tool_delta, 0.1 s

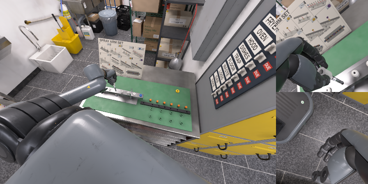R 272 919 -273, -40 62 -67, 31 78 54, 32, tips 17 23 124, 26 71 125, 6 71 124, -15 71 121. L -172 547 432, -1 100 0, -23 0 -97, 13, tips 17 -32 124, 25 -61 125, 6 -62 125, -14 -43 57. Base. Head 31 57. Camera 1620, 0 84 54, 100 0 0

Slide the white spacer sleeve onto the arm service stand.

R500500500500500500499t500500500i500500499m500499500r500500500 L500501506500500500487t500492498i500504499m500505498r500500500 B500500500
